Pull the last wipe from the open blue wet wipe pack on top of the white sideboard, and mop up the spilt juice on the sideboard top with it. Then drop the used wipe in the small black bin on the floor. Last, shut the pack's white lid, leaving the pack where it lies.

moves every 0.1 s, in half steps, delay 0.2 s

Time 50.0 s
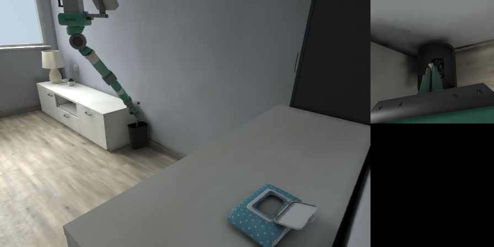C522 R389734830530589534575500434006e347616759

hold
hold
hold
hold
hold
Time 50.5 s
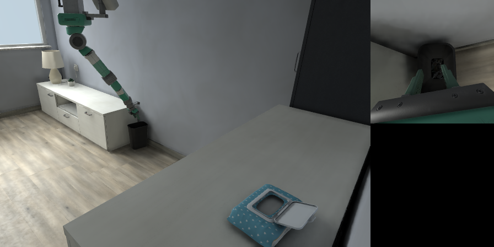C522 R389734830530589534575500434045e347616759

R504482496
R509460491
R522434476498502498500e545492412
R531416467496502498460e549482404
R538404459494502497460e551474406
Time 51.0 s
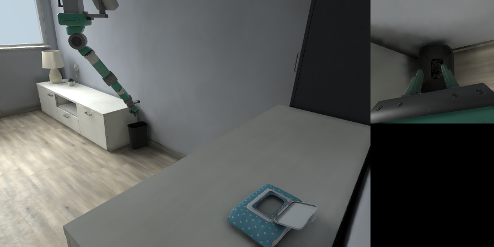C522 R390728829530589534575500433045e350616753

R545404452490500497465e548466418
R552406443486502495500e547460428
R558410439483502492500e546456440
R560412438481504492500e543452450
R560412438481504492500e542450456
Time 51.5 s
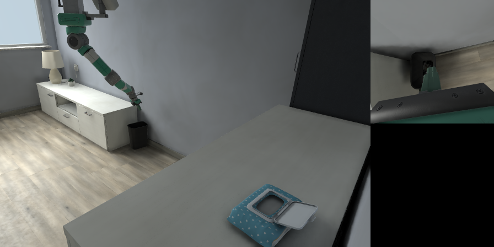C522 R401705818534590526573492432000e362609731

R560412436481504492500e540446458
R560416436481502490500e538446461
R560414438481502490500e534444465
R560412438481504492500e533442469
R560412439481504492500e531442471
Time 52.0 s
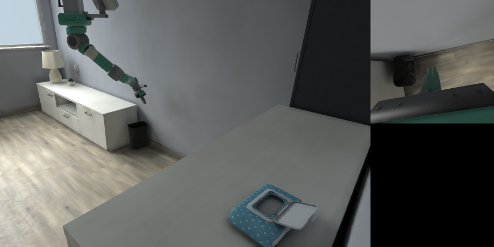C522 R416683801542590511570475433000e372596719

R560410439481504492500e529440471
R560410439483504492500e525440472
R560410439483504492500e523438474
R558410439483504492500e520436476
R558410439483504492500
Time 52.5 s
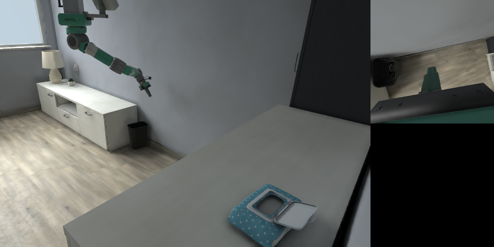C522 R430660786548588496566460436000e379582711

R558408439483502492500
R558406439483502492500
R556408441483504492500e512436483
R556408443483504492500e509436485
R554408443483504492500e507438487
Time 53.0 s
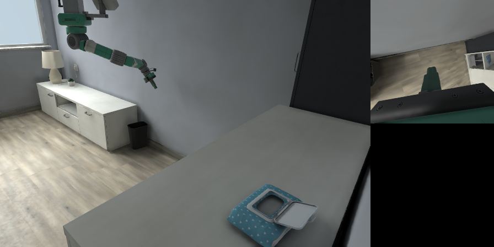C522 R445637770554582482562447442000e383566704

R554406441485504492500e504440484
R554404441485502492500e502436484
R556404441485502492500
R556406443485502492500
R554406443485504492500
